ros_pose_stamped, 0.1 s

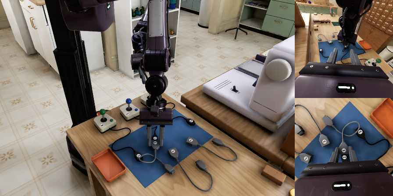R 403 -553 22, 3 -38 -93, -100 -9 0, 29. L 364 -359 157, 31 -88 -36, -94 -35 5, 40. Camera 423 -1068 604, -8 80 -60, 99 10 1
right_pose: {position: {x: 0.4029, y: -0.5530, z: 0.0222}, orientation: {x: 0.724, y: -0.662, z: 0.141, w: 0.130}}
right_gripper: {position: 0.0291}
left_pose: {position: {x: 0.3644, y: -0.3593, z: 0.1571}, orientation: {x: 0.685, y: -0.460, z: 0.453, w: 0.340}}
left_gripper: {position: 0.0397}

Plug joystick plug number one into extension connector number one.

right_pose: {position: {x: 0.4028, y: -0.5519, z: 0.0230}, orientation: {x: 0.725, y: -0.662, z: 0.141, w: 0.130}}
right_gripper: {position: 0.0471}
left_pose: {position: {x: 0.3643, y: -0.3583, z: 0.1571}, orientation: {x: 0.666, y: -0.483, z: 0.467, w: 0.324}}
